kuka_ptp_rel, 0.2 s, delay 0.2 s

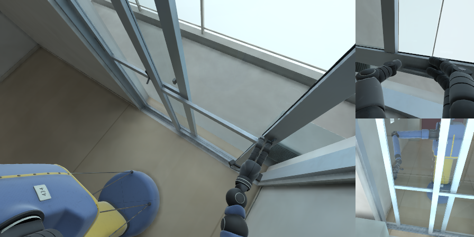R joints 95 91 -123 114 15 -21 82, 792 -628 945, 97 2 -24, 24 3 97, 65, tips 0 -45 177, 15 44 178, -15 42 178. Torso joints 633. Camera 501 -525 1739, 23 34 -91, 57 -81 -16

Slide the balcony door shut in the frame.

PTP_REL {A1 -0.74, A2 0.73, A3 1.38, A4 -3.62, A5 -0.93, A6 4.25, A7 0.78}
GRIP(66.8)
SET_middle({middle_x 0.0, middle_y 1.3, middle_z 0.7})
